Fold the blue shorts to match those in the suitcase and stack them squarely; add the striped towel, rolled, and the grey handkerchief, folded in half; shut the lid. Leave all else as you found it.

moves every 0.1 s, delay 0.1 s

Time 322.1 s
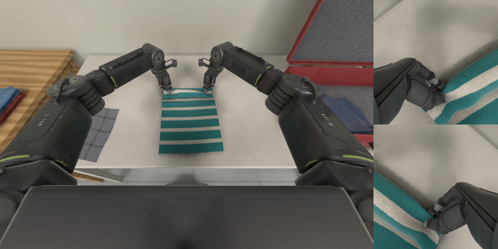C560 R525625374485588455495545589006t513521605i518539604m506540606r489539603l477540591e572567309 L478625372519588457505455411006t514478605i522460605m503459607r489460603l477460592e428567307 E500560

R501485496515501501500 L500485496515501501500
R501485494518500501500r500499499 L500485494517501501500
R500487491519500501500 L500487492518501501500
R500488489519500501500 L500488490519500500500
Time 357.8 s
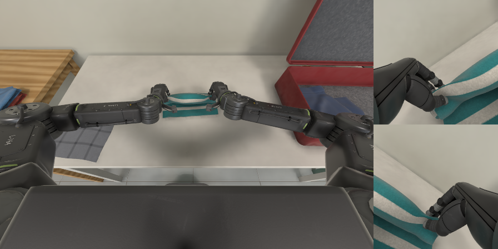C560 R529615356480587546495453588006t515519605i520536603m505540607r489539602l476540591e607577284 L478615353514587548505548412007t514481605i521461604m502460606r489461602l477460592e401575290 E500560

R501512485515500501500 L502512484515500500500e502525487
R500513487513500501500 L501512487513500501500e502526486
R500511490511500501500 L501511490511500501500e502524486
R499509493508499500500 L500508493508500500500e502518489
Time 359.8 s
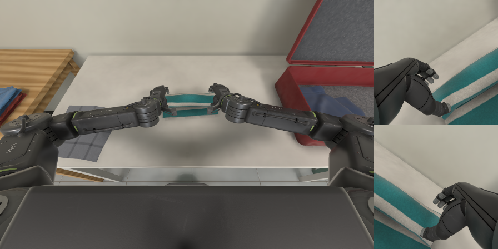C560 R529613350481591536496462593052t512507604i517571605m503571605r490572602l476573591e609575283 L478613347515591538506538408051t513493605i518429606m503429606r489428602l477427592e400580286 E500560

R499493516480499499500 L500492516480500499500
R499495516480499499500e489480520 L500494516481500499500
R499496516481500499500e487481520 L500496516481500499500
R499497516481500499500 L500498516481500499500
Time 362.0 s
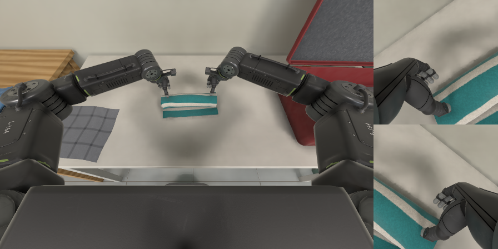C560 R529616363484597480494520598052t512507604i517572605m503571605r490572602l476573591e595564299 L478615360518597482506480402052t513493605i518428606m503429606r489428602l477427592e410565300 E500560

R500513503496500499500 L499514502496499500500
R500514502497500499500 L499514501
R500514500 L500514500
R500513499 L500513500
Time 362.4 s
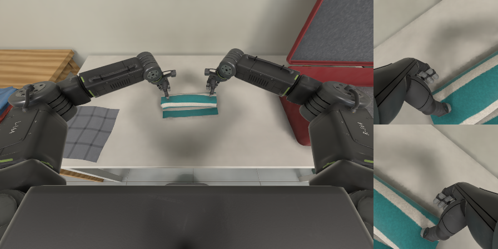C560 R529620365485596475494524597052t512507604i517572605m503571605r490572602l476573591e592566301 L478620361519596478507476403052t513493605i518428606m503429606r489428602l477427592e411567300 E500560

R500512499 L500512499
R500510499 L500510499
R500508499 L500508499t499500500
hold
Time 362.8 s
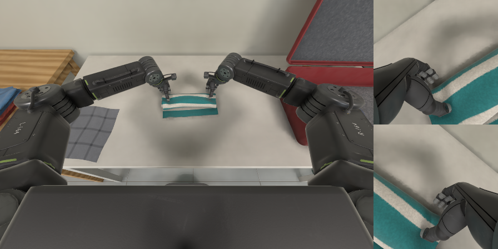C560 R529624365485596474494525597054t513506604i517572605m503571605r490572602l476573591e592568301 L478624362519596477507476403052t513493605i518428606m503429606r489428602l477427592e412569300 E500560

R500503499t500502500
Rt499502501
Rt499503501 Lt498499500
hold
Lt498498500
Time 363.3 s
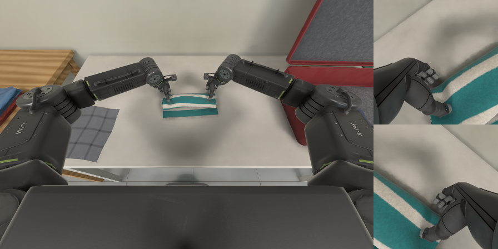C560 R529625365485595474494525597054t513506605i517572605m503571605r490572602l476573591e591568301 L478625362519595477507475403053t514494605i518428606m503429606r489428602l477427592e412569301 E500560

Rt499502500i500497500m500497500r500497500l500495500 Lt498497500i500502500m500503500r500503500l500502500
R499502499500500501500t499503499i500495500m500495500r500495500l500493500 L499502499499501500500t499495500i500504500m500505500r500505500l500504500
R499503498499499501500m500495500r500495500l500494500 L499503498498501500500m500505500l500504500
R499503497498499501500t499504500i500495500m500495500r500495500l500493500 L499503498497501500500t499495500i500504500m500505500r500505500l500504500
R499502497497500500500t500506500i500495500m500495500r500495500l500493500 L499502497496500500500i500505500m500506500r500505500l500504500
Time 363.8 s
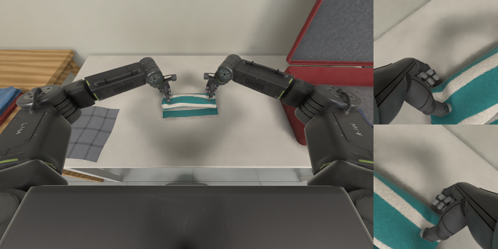C560 R529625365484595474494526596049t513506604i517568605m503567605r490567602l476567591e591568301 L478625362519595476507474404048t514493605i518432606m503433606r489432602l477431592e413569301 E500560

R499502497495500500500i500495500m500495500r500495500l500494500 L500502497496500500500t498495500i500505500m500506500r500505500
R499502497495500500500t499506500i500495500m500495500r500495500l501494500 L500501497495500500500t498495500i500506500m500506500r500506500l500503500
R500502497494500500500t500506500i500495500m500495500r500495500l501495500 L500501497494500500500t498495500i500506500m500506500r500506500l500504500
R500501497493500500500t500506500i500495500m500495500r500495500l500495500 L500501497493500499500t498495500i500506500m500506500r500506500
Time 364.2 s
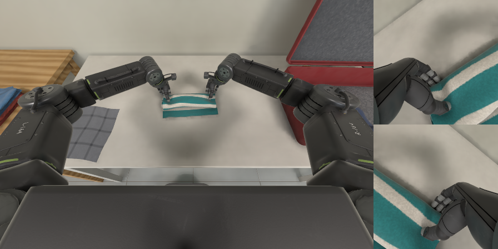C560 R529625364484594469493530595040t513509604i517561605m503561605r490561602l477559591e590568302 L478625361519594471506470405039t514490605i518438606m503440606r489439602l477435592e413569301 E500560

R500502497492500499500t500506500i500495500m500495500r500495500l500496500 L500502497492500499500t498495500i500506500m500506500r500506500l500504500
R500502497491500499500t500506500i500495500m500495500r500495500l500496500 L499502498492500499500t498495500i500506500m500506500r500506500l500504500
R500502497490500499500t500506500i500495500m500495500r500495500l500496500 L499502497491500500500t498494500i500507500m500506500r500506500l500504500e508494506
R500501497490500499500t500507500i500494500m500495500r500495500l500496500 L500501497490500500500t498494500i500507500m500506500r500506500l500505500
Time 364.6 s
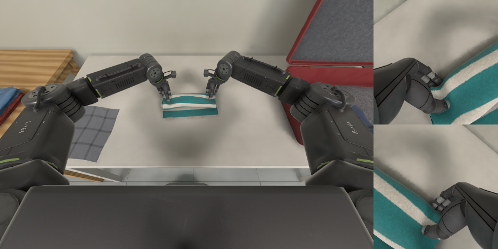C560 R529625363485591461493538592032t513512604i517555605m503555605r490555602l477553591e588568303 L478625360520591463506461408028t514487605i518445606m503447606r489447603l477440592e415569302 E500560

R500500497i500494500m500495500r500495500l500496500e491495506 L500500497t498493499i500508499m500506499r500506500l500505500e507491506
R499499497t499507500i500494500m500495500r500494500l500496500e496492504 L500500497t498497499i499508499m500506499r500506500l500505500e504492504
R500499496t500503500i500493500m500495500r500494500l500496500e499492503 L500499496i499508499m500506499r501506499l500506500
R500499496i500492499m500494500r500494500l500495500e500493502 L499499496499500500500t499498500i500506499m500505500r501507499l500506500
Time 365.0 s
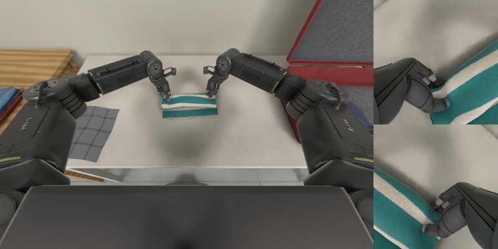C560 R529625363485587453494546588024t513514605i517550606m503550606r490549603l477548591e585567304 L478625359520587456506454412020t514486605i518453606m503454605r489454603l477446592e417566304 E500560

Ri500491498m500494499r500494499l500495500e500496501 L499499497i500506499m500505500r500506500l500506500
R501499498500500500500i500491497m500493499r500494499l501495500 Li500505499m500506500l500506500
Ri500493498m500494499r500495500 Lt499493500m500503500l500506500
Rm500494500 Lt500485498i499504498m501503498l500506500
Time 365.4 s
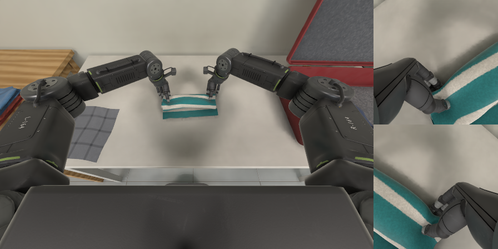C560 R529625362485587453494546588020t513511605i518544606m503544606r489542602l476542592e586565304 L478625358521587455506453412017t514488605i518458605m503459606r489460603l476454592e417565304 E500560

Rt500515499m500498499l500499500 Lt500477496i499508497m501505497
Rt501523496i499492497m501497497 Lt501472493i499511495m501507496
Rt502530493i498488495m501494496 Lm501507497
Li497511495
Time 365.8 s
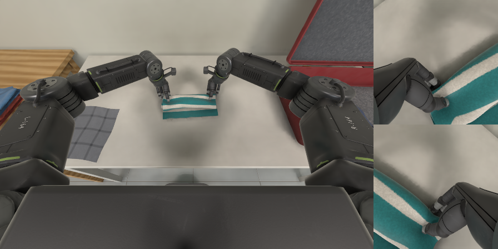C560 R529625362486587453494547588015t513514605i518542606m503541606r489539603l477540592e586565304 L478625358521587455506453412011t514484605i520460605m503460606r489461603l476460592e417565304 E500560

Lt501474493i495509496
Ri499489495m501493497
Rt502526493 Li500512495
R500500500i498489495m500492497 L500500500
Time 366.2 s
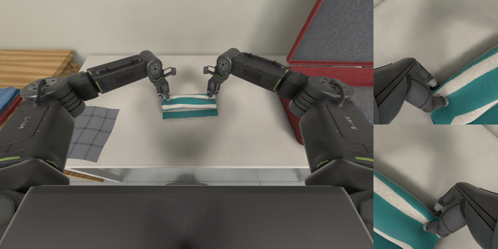C560 R529625362486587453494547588011t513517605i518540605m504540605r489539603l477540592e586565305 L478625358521587455506453412010t514483605i515460604m505461606r489461603l476460592e417565304 E500560

R499500503i495491496 L500499503501500500500
R499498508501500500500t502527493 L500498507
R499497512502500500500t502527493 L500497513502500500500
R499496516503500500500 L500495516503500500500
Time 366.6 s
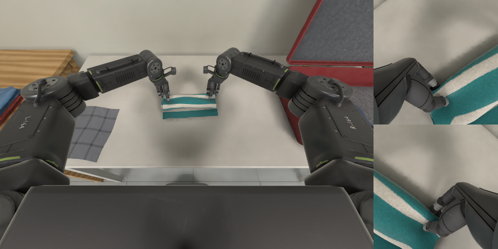C560 R529625363486587453494547588010t513516605i520538604m502539606r489539603l477540592e585565305 L478625359520587455506453412010t514483605i516461604m505461606r489461603l476460592e417565304 E500560

R499495518503500500500 L501494518504501500500
R499493519504500500500t502528492 L500493519505501500500
R499492520506500500500 L500492520506500500500
R498491520508500500500 L499491520507500501500
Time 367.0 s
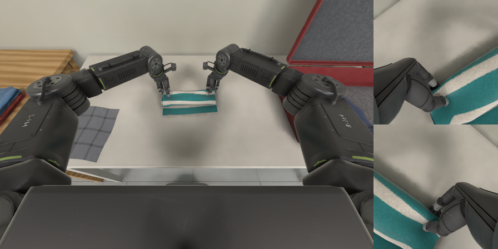C560 R529623368486588455494544589009t513516605i521537604m502539606r489539603l477540592e581564306 L478623365520588458505456410009t514482605i516460604m505461606r489461603l476460592e420565305 E500560

R499490518509500500500 L499491517508500501500
R499489513510500501500 L499490513510500501500
R500488505513500501500 L499488506513500501500
R500487498516500501500e522495492 L499487499516500501500
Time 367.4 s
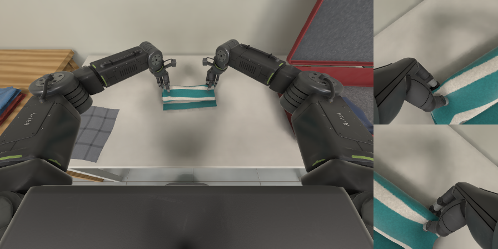C560 R528621375485592463493537593009t513517605i521537604m502539606r489539603l477540592e580563307 L478621371519592465506463407009t514482605i516460605m505460606r489461603l476460592e422563306 E500560

R501487492519500501500e528495489 L500486493519499501500
R500487489520500501500e530496486 L501487488520500501500
R501488486520500502500e529499485 L501488486520500501500
R500489484520500502500 L501490484520500501500
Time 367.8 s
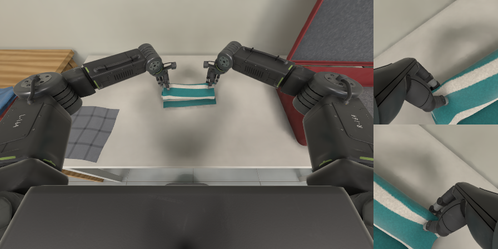C560 R528617374485597481493518598009t513517605i521537604m502539606r489539603l477540592e588562304 L477617371518597484506482402009t514481605i516460605m505460606r489461603l476460592e415562303 E500560

R501491482519500502500 L501492482519500500500
R501493479518500502500 L502493479518500500500e481502488
R501494477518500502500 L502494477518500500500
R501495475518500502500 L502495475518500501500
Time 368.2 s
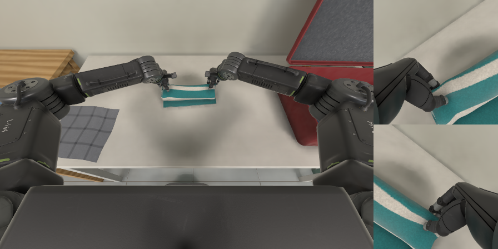C560 R529614370483599502493496600009t513518605i521537604m502539606r489539603l477540592e597563299 L478614367517598505507504400009t514481605i516459605m505460607r489460603l476460592e408563299 E500560

R501497475518500501500 L502496475518501501500
R501498475517500501500 L501498475517500501500
R501500476517500501500 L501500476517500501500
R501502476516499502500 L501503476516500501500
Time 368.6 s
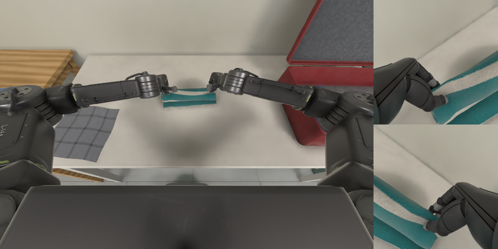C560 R529613363482596522494477597008t513518605i521537604m502539607r489539603l477540592e604567292 L478613360516596524506523403008t514480605i516459605m505459607r489460603l476460592e404566296 E500560

R501504476516499502500e512515482 L502504476516500500500
R501505476515500501500 L502505476516500500500
R501506477515500501500 L502506477515500500500
R501508478516500501500t501526493 L501508478515500501500e499516492
